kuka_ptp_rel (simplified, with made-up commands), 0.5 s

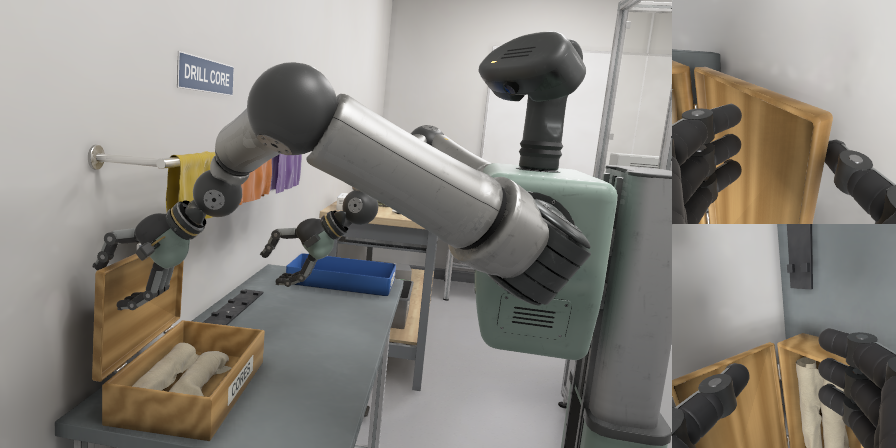R joints 120 55 -117 137 -65 -39 -16, 560 -225 206, 77 2 -64, -64 -3 -77, 50, tips 0 -35 145, 23 33 147, 0 33 147, -23 33 147. L joints 121 27 -118 100 -61 -20 -15, 713 153 246, 72 7 -69, 69 6 72, 58, tips 0 37 145, 23 -38 147, 0 -39 146, -23 -39 146. Torso joints 695. Base. Camera 161 1002 534, 21 -96 -17, -97 -23 7

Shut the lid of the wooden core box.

R: GRIP(49.9)
L: PTP_REL {A1 -0.23, A2 0.14, A3 -0.07, A4 -0.14, A5 0.62, A6 -0.64, A7 -0.19}
L: GRIP(47.7)
L: SET_thumb({thumb_x 0.0, thumb_y -3.5, thumb_z 0.1})
L: SET_index({index_x 0.0, index_y 4.7, index_z 0.0})
L: SET_middle({middle_x 0.0, middle_y 5.7, middle_z 0.0})
L: SET_ring({ring_x 0.0, ring_y 5.3, ring_z 0.0})
